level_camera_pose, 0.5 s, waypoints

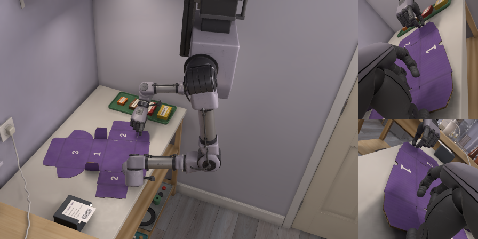R -108 1352 1501, -6 97 -25, -21 -26 -94, 33, tips 14 12 110, 24 76 110, 5 43 74, -11 40 66, -27 37 60. L -115 1353 1201, -5 96 26, 18 26 -95, 33, tips 14 -12 111, 24 -76 109, 5 -43 74, -11 -40 66, -27 -38 59. Base. Camera 1380, 5 64 77, 100 -7 0
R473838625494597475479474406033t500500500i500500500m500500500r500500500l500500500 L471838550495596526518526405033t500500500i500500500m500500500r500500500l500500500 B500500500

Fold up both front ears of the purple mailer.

R473832620494596473478473406022t503511496m500500501 L471832556495596527519528406022t503489496m500500501
